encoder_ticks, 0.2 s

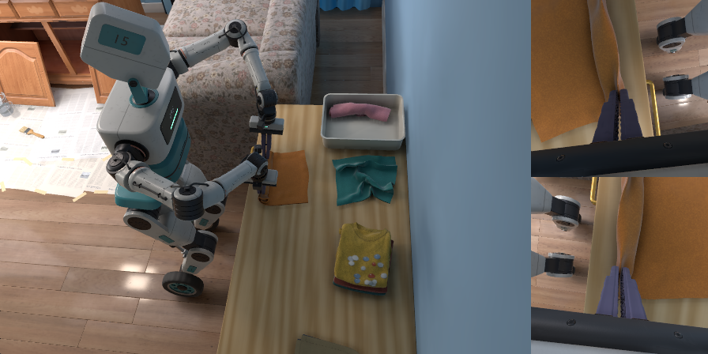R joints 103 32 -118 99 -68 58 -33, 440 -85 43, -9 25 -96, 100 0 -10, 5. L joints 102 34 -117 101 -70 59 -32, 432 91 40, -10 -25 -96, -99 0 10, 5. Torso joints 304. Base. Camera 768 -1082 1493, -18 58 -79, 98 14 -11
3221,2410,707,3171,1275,2708,1676,5,3210,2430,719,3194,1253,2715,1688,5,304,0,0,2048

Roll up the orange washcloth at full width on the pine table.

3174,2376,743,3043,1380,2808,1584,5,3163,2398,754,3066,1365,2812,1590,5,304,0,0,2048
